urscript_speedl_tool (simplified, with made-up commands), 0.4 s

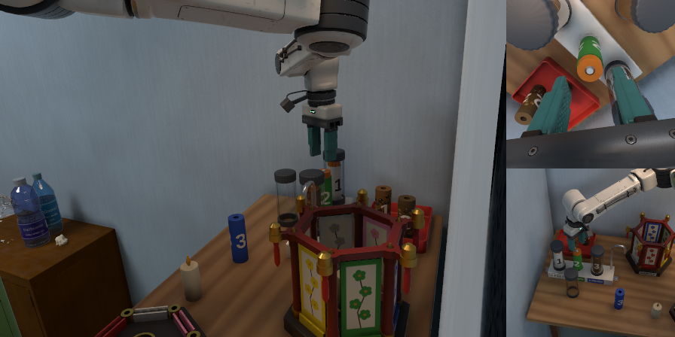R 148 280 898, 0 100 1, -48 -1 88, 48. Base. Camera 490, -3 32 95, 100 9 0

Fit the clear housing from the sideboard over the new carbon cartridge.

speedl(in_tool([0.021, 0.038, -0.006, -0.01, 0.01, -1.71]), a=5)
rq_move(60)
set_base([0.000, 0.000, 0.000])
